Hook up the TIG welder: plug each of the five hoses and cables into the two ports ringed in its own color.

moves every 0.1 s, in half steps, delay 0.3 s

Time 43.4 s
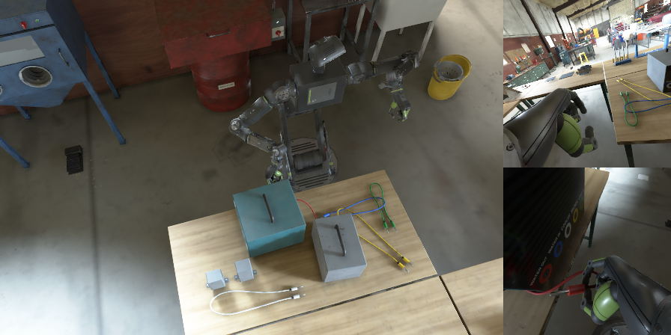C559 R506998513541583464409537482000t515536606i525552608m507545562r490543555l478542550e454959586 L663925565485591461446526580015t517474607i517432608m506457575r490460566l479461560e699917662

R499502492508528491500
R499502492507526493500
R499502496505518497500
hold
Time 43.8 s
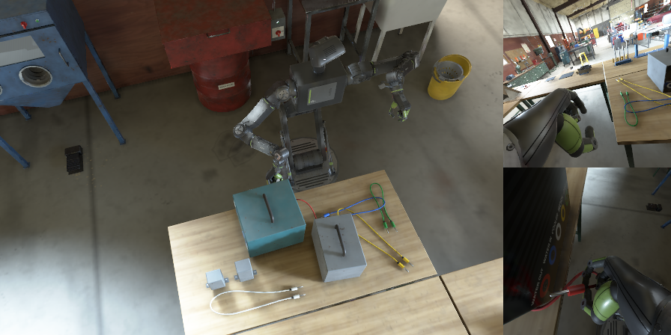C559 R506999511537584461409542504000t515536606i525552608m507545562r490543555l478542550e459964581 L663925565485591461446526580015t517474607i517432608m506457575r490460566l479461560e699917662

hold
Rt503511495i496491494
Rt504513493i497490493
Rt504512494i498489493
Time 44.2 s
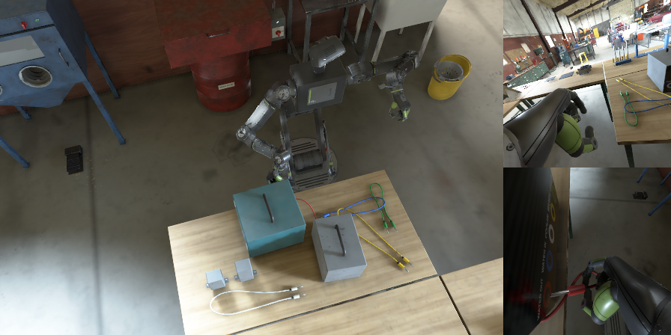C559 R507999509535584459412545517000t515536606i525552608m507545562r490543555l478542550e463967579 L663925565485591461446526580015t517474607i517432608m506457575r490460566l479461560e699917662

Rt504509496i501491494
hold
hold
R502494498
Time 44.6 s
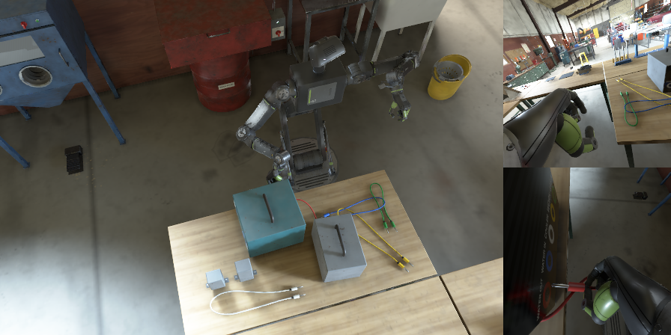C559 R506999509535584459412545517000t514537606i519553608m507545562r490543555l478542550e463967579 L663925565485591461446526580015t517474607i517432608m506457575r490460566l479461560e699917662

R505494497
R505500497
R502506498
R500508498
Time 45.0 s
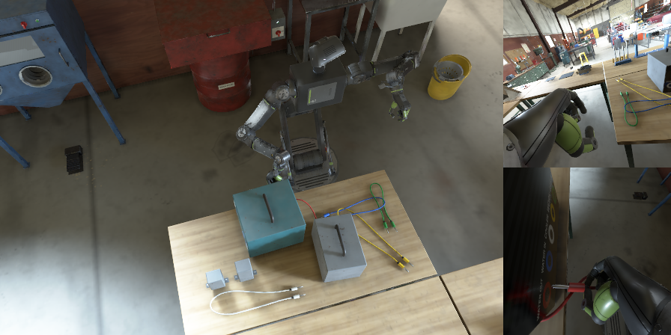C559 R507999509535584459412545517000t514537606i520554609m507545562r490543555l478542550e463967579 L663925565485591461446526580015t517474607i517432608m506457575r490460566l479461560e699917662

R500510498
R500510498
R502510498
hold
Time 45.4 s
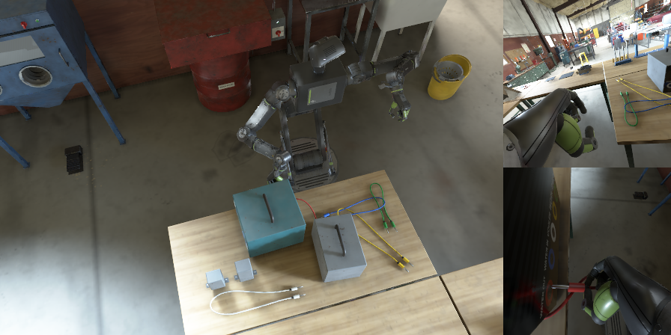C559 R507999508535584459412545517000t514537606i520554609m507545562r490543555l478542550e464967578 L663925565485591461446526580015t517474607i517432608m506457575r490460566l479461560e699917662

R500500498
R499496496
R501496496
Rt504511495i501489493
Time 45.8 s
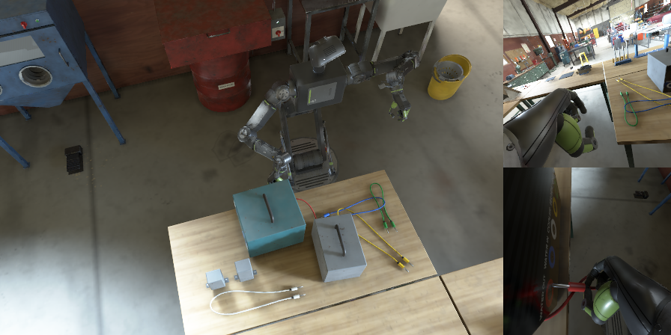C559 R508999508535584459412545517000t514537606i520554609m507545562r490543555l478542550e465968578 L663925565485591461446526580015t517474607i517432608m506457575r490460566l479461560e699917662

R499496496t505512494i502487492
Rt505514492i502485490
Rt505516491i502484489
Rt505517490i503483488
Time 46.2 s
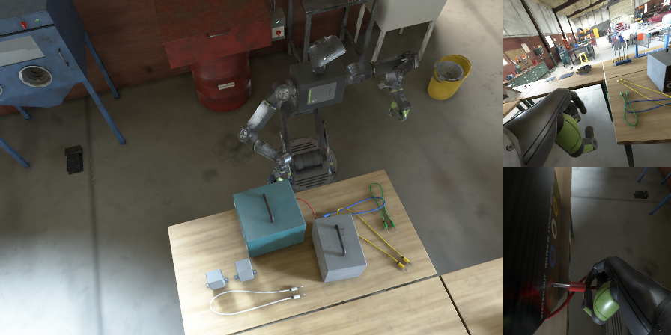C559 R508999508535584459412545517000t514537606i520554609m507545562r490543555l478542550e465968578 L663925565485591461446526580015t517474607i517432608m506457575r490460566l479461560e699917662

Rt506518489i504482487
hold
hold
R494490509
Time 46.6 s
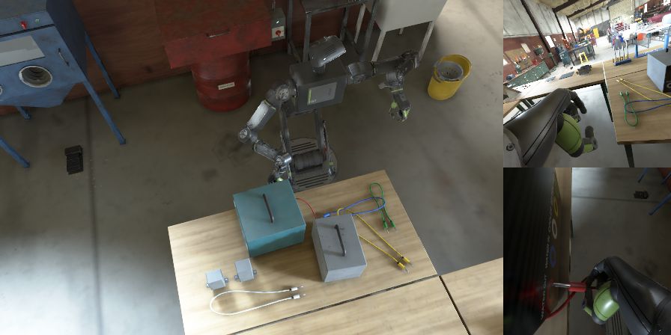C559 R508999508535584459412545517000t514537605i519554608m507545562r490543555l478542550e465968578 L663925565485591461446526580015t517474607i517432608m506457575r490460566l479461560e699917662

R492486519
R493490517t505516491i503484489
Rt505512494i503488492
Rt504508496i501491494
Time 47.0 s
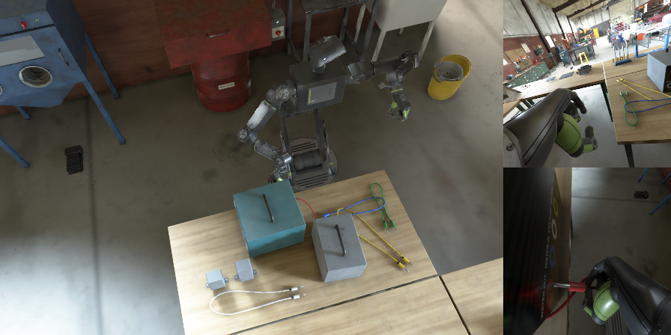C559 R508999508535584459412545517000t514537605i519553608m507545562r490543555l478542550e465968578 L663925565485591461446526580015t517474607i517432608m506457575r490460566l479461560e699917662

hold
hold
Ri496492495
hold
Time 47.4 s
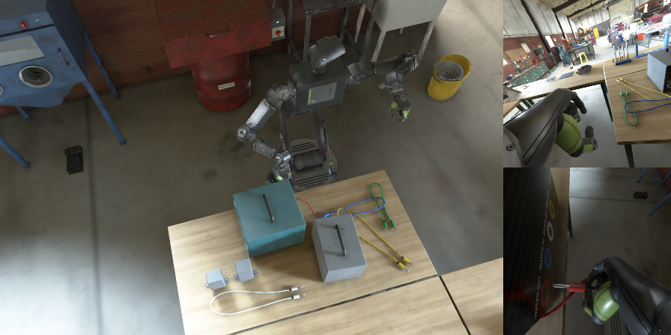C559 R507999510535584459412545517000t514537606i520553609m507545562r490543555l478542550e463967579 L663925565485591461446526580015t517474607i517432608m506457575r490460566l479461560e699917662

hold
hold
hold
R491496494507498497500
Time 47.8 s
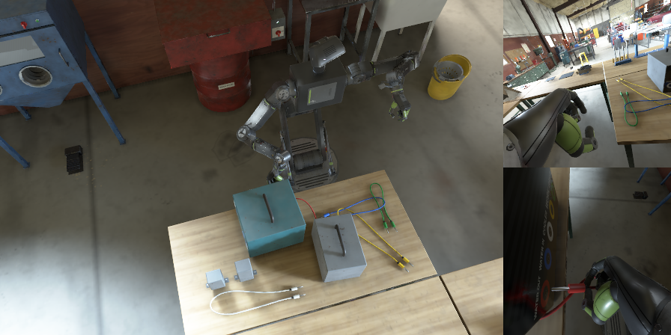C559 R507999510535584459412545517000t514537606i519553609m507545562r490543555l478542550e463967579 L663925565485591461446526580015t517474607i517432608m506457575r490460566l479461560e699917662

R484492489511494496500
R485494491
hold
R498498502500500498500
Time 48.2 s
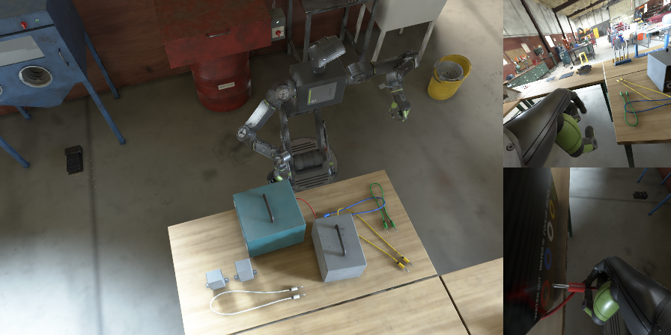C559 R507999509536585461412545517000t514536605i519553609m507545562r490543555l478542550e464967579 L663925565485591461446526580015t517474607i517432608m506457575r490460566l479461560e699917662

hold
hold
R507492505e501496494
R517486509e503496493
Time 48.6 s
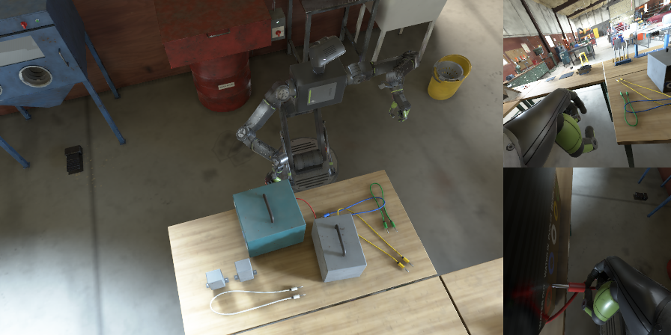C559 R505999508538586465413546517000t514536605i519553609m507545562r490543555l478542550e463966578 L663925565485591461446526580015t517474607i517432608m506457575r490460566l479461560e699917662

R520484512
R518486512
R511490506
hold
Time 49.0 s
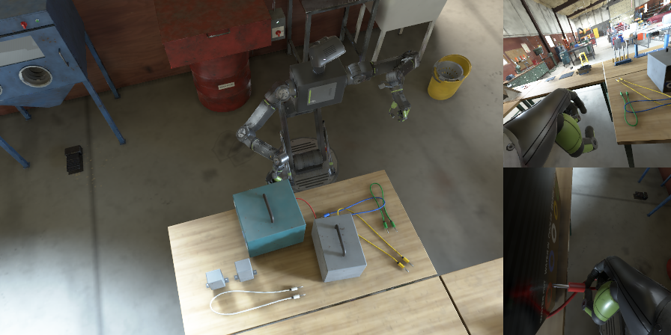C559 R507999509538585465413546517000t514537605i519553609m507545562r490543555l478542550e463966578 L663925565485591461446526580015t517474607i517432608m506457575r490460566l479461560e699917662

hold
hold
hold
R500498500
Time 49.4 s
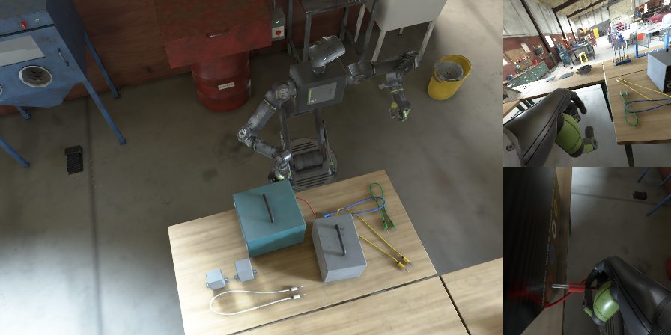C559 R509998510538585465413546517000t514537605i519553609m507545562r490543555l478542550e465966577 L663925565485591461446526580015t517474607i517432608m506457575r490460566l479461560e699917662

hold
R500502498
R500508498
R500510500
R500512500
R502512500
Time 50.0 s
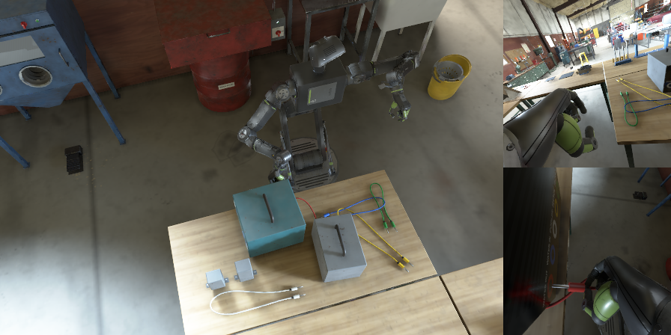C559 R510998510538585465413546517000t514537605i519553609m507545562r490543555l478542550e465966576 L663925565485591461446526580015t517474607i517432608m506457575r490460566l479461560e699917662

R502512498
R500506498
R498500498
R499496496
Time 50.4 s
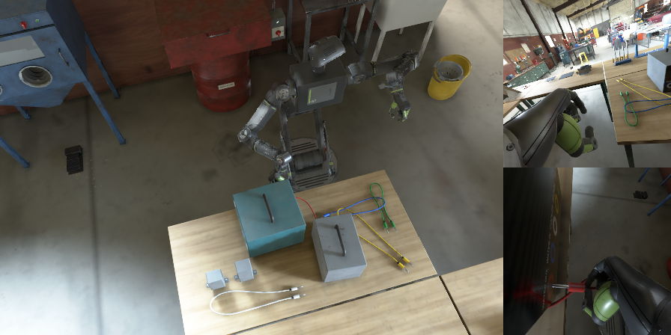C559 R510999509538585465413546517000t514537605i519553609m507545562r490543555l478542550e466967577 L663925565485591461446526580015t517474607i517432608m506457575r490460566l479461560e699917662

Rt505510496i502490494
R501494496t505512495i503488492
Rt505514493i503486490
Rt505515492i503485489
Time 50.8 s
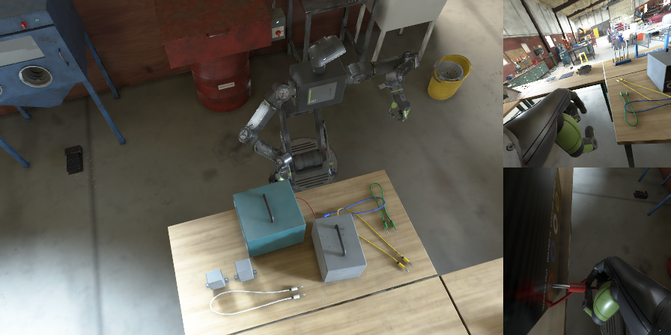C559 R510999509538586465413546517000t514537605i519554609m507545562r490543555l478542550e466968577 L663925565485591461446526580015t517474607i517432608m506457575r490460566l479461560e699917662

Rt506517491i504483488
Rt506518490i504482487
hold
hold
R497490507
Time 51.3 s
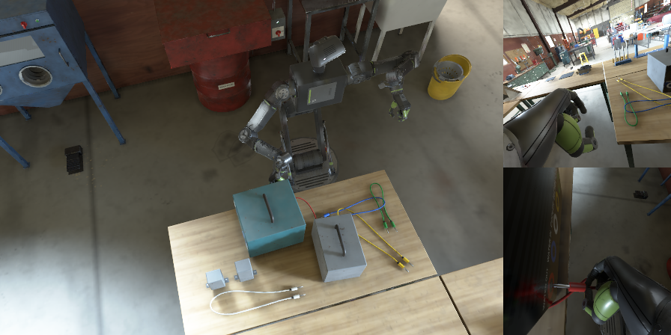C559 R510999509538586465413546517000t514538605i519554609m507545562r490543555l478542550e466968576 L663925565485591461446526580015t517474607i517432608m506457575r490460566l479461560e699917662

R493486517
R493490515t506516491i504484488
R497496507t505512494i503487491
Rt505508496i502491494
hold
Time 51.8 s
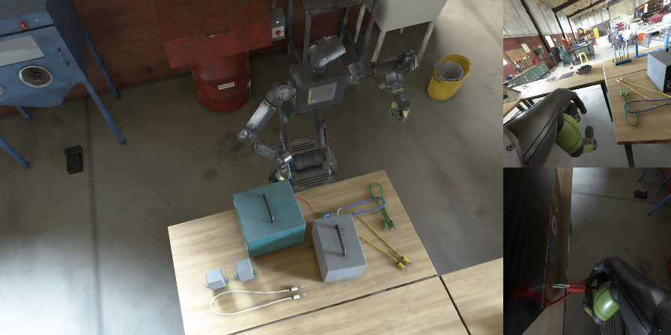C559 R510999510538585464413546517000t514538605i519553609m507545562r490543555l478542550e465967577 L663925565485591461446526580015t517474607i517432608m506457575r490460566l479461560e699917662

hold
hold
hold
R497498504
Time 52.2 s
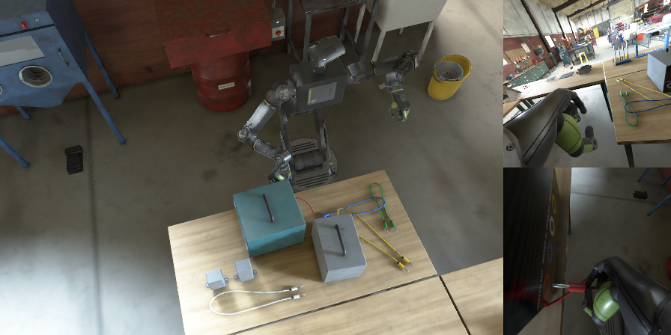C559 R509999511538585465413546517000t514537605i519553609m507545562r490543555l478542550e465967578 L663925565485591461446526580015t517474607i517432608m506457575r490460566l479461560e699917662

hold
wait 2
R498488500
R499482496
R501486496
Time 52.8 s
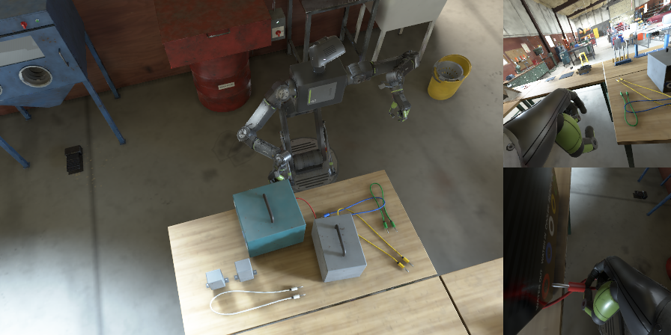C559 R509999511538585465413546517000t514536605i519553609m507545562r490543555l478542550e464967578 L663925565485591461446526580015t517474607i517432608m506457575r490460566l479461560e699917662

R500494500
hold
hold
hold
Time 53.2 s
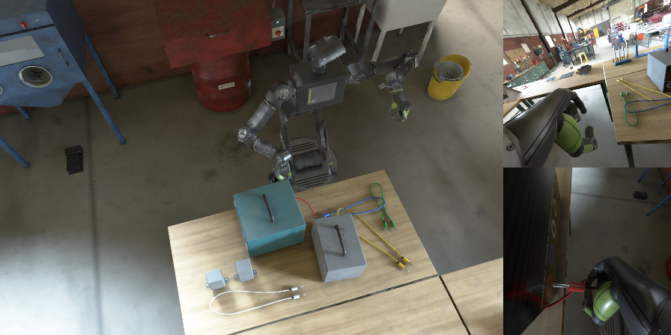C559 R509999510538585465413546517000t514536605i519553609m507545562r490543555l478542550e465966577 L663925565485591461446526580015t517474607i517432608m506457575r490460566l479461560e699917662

R500498498
R503498494
R503502494
R502508498
R500510500
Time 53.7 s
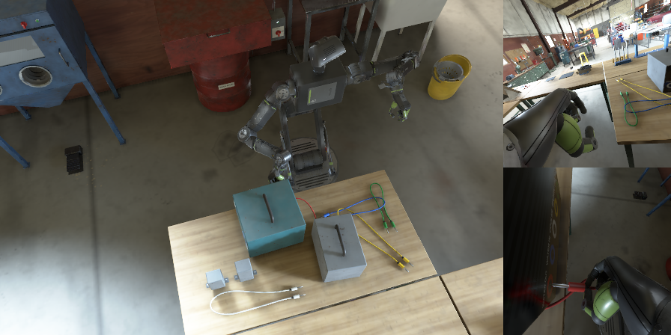C559 R510998510538585465413546517000t514536605i519553609m507545562r490543555l478542550e465966577 L663925565485591461446526580015t517474607i517432608m506457575r490460566l479461560e699917662

R500512500
R500512500
R500510500
R500504498
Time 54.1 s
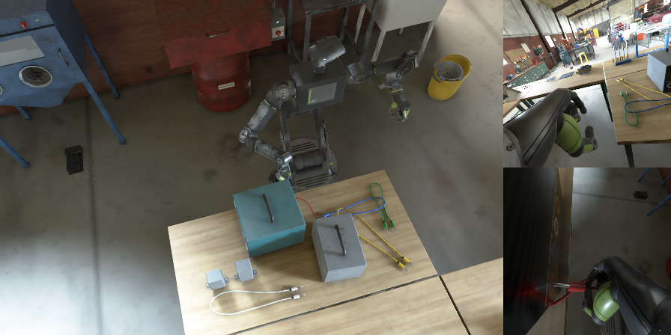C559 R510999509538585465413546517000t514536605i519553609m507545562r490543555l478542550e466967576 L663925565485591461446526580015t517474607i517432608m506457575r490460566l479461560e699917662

R500500498
R501496496
R501496496
hold
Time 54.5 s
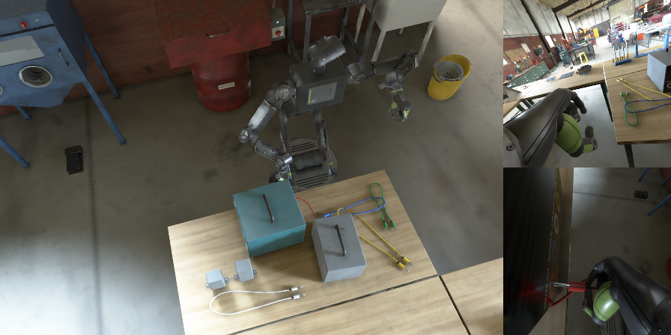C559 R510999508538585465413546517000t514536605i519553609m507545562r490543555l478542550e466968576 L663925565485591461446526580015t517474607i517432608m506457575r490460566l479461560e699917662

hold
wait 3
R496490499
R493484497498498500500
R491480494494494499500
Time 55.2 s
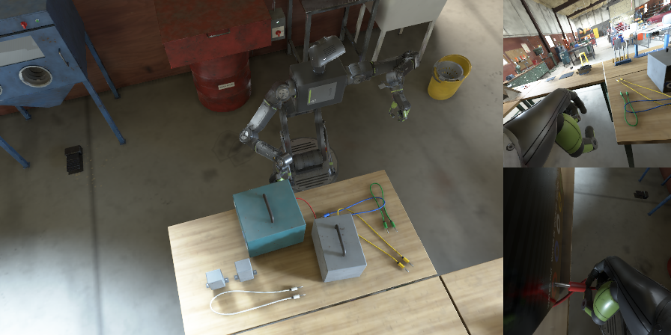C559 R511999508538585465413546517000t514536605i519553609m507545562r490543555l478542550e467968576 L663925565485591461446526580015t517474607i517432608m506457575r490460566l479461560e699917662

R489480492492492499500t504511495i502489493
R490480490490490498500t505513494i503487491
R492482488489486496500t505514493i503485490
R496488491487484495500t505516492i503484489
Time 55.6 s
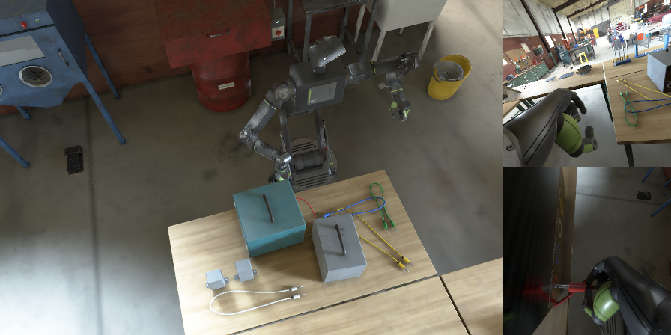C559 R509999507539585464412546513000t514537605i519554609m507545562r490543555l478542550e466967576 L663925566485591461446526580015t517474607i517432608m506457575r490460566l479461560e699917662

R499492492484484497500t506517490i504482487e474486518
R502494488484484497500t506518490
R505494487487486495500
R505492487491490496500
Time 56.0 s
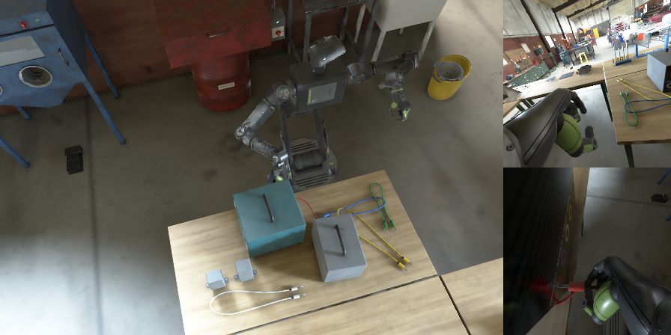C559 R508997506545581462413549501000t514538605i519554609m507545562r490543555l478542550e461965579 L663925565485591461446526580015t517474607i517432608m506457575r490460566l479461560e699917662

hold
hold
R503498496
R502502502
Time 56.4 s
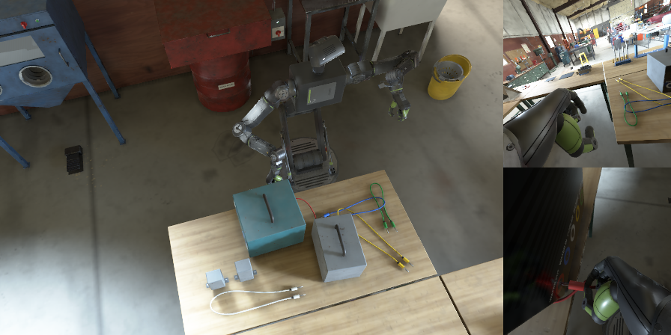C559 R508997506549577460414550490000t514538605i519554609m507545562r490543555l478542550e458963582 L663925566485591461446526580015t517474607i517432608m506457575r490460566l479461560e699917662

R502502500
R503500496
R503500494
R503500493
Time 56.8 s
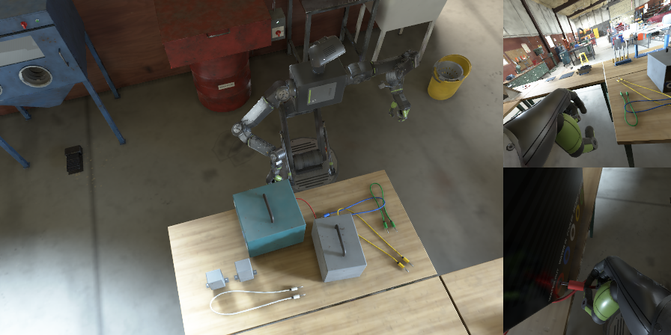C559 R508998506550577460414550490000t514538605i519554609m507545562r490543555l478542550e457963583 L663925565485591461446526580015t517474607i517432608m506457575r490460566l479461560e699917662

R504498489
R506498487
R506498487
hold
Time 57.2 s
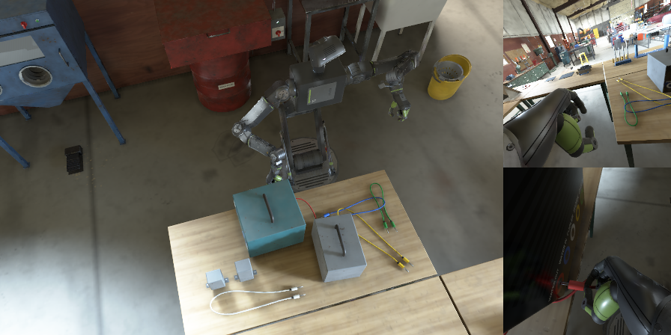C559 R508998506550577460414550490000t514538605i519554608m507545562r490543555l478542550e457963583 L663925566485591461446526580015t517474607i517432608m506457575r490460566l479461560e699917662

hold
R501490494
R498484502
R498486500
R501492494
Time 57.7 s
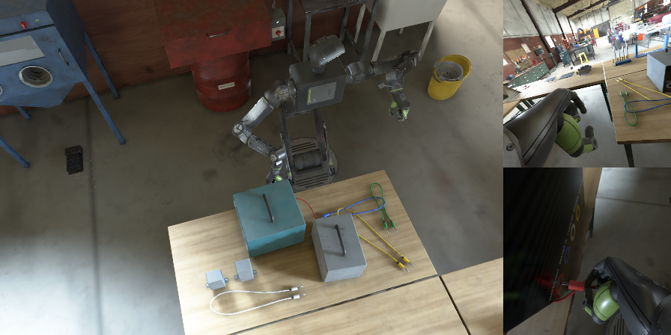C559 R509998506549577460414550490000t514538605i519554608m507545562r490543555l478542550e458963583 L663925566485591461446526580015t517474607i517432608m506457575r490460566l479461560e699917662

R503492493
R504492491
R504492489
R507492485
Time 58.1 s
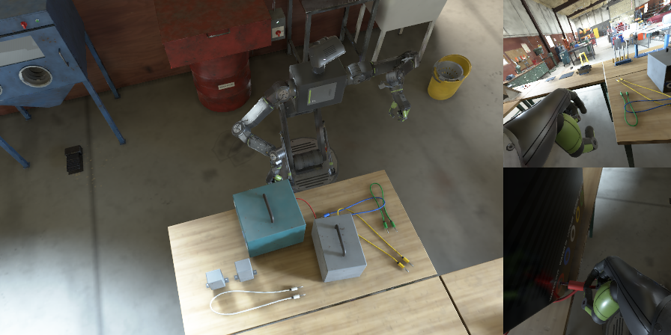C559 R508996506550577460414550490000t514538605i519554609m507545562r490543555l478542550e457962583 L663925565485591461446526580015t517474607i517432608m506457575r490460566l479461560e699917662

hold
hold
hold
hold
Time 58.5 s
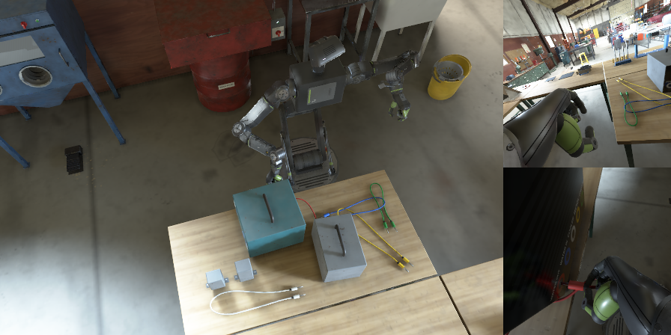C559 R509996505550577460414550490000t514538605i519554609m507545562r490543555l478542550e458963582 L663925566485591461446526580015t517474607i517432608m506457575r490460566l479461560e699917662

R500494498
R498496500
hold
R500494498
R503494494
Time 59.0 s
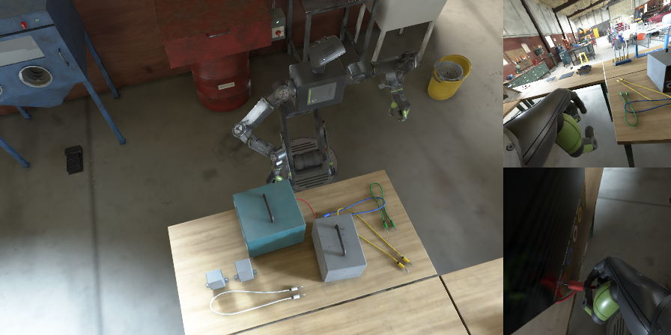C559 R509996505550577460414550490000t514538605i519554609m507545562r490543555l478542550e458963582 L663925565485591461446526580015t517474607i517432608m506457575r490460566l479461560e699917662

R504492489
R507490483
R510490478
R511490474
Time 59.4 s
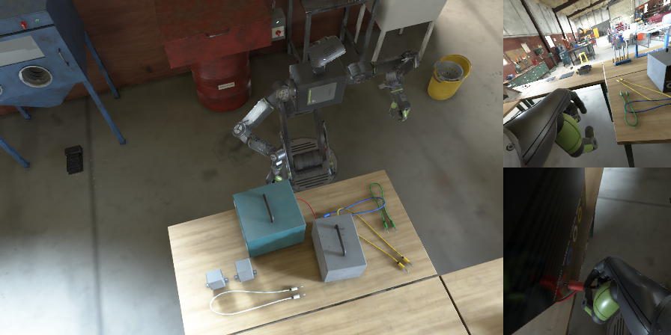C559 R509996505550577460414550490000t514538605i519554609m507545562r490543555l478542550e458963582 L663925565485591461446526580015t517474607i517432608m506457575r490460566l479461560e699917662

R512490470
R510490467
R511490465
R511488476
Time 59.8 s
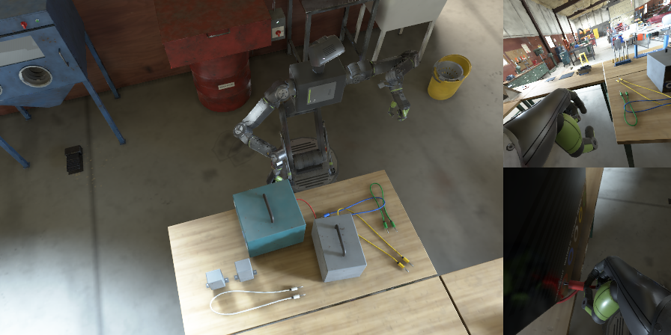C559 R509996504549578461414550490000t514538605i519555609m507545562r490543555l478542550e459964581 L663925566485591460446526580015t517474607i517432608m506457575r490460566l479461560e699917662

R510486481
hold
R508488481
hold
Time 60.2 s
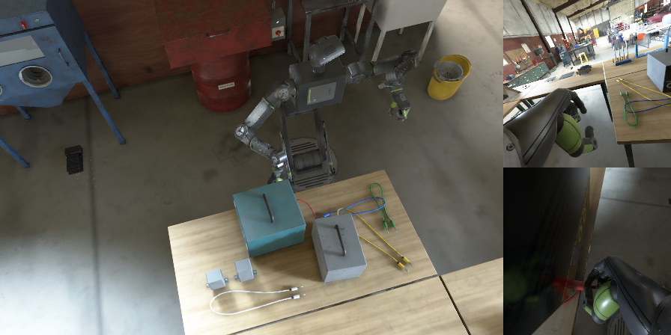C559 R510996502549578461414550491000t514538605i519555609m507545562r490543555l478542550e461964579 L663925566485591461446526580015t517474607i517432608m506457575r490460566l479461560e699916662

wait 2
R502492488
R497494495
R496496501
R495496505
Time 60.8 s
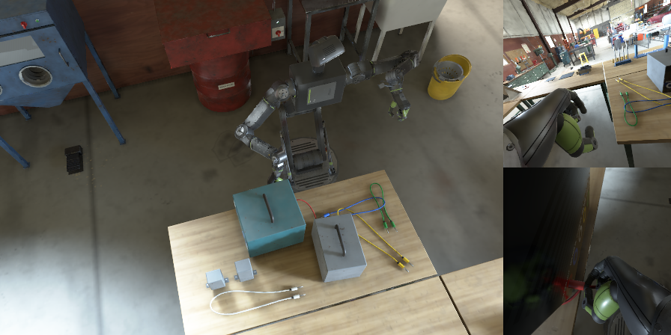C559 R510996502549578461414550491000t514539605i519555609m507545562r490543555l478542550e461964579 L663925566485591461446526580015t517474607i517432608m506457575r490460566l479461560e699917662

hold
hold
R498496502
hold
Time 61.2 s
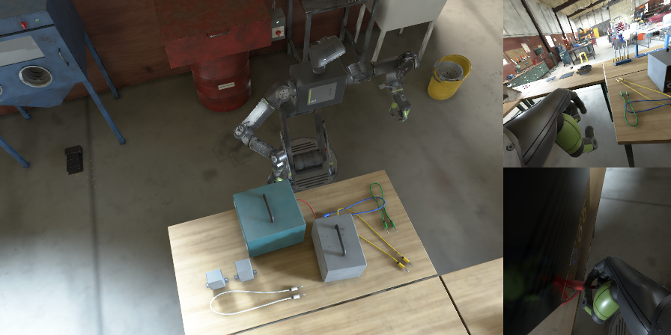C559 R510996502550577460414550489000t515538606i519555609m507545562r490543555l478542550e460964580 L663925565485591461446526580015t517474607i517432608m506457575r490460566l479461560e699917663

hold
Rr500500501
Rt504511494i503488491m500499503r500499502l500499501
Rt503499499i500502496m500499506r500499503l501498505
Rt502489500i499512498m500498507r500497507l501498508
Rt502488501i499513499r500498509l501498506
Rt501490501i499511501m499500504r500499508l500499504
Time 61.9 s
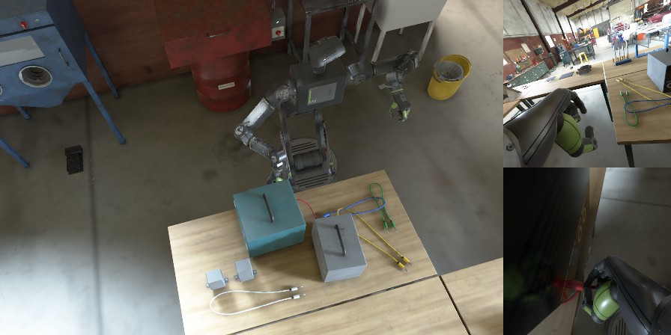C559 R510996502550577460414550489000t515538606i519555609m507545564r490542556l478541551e460964581 L663925565485591461446526580015t517474607i517432608m506457575r490460566l479461560e699917662

Rt500496500i499504500m499501506
Rl500500501
Ri500499500m500500504r499500500
Rm500500503r500500499
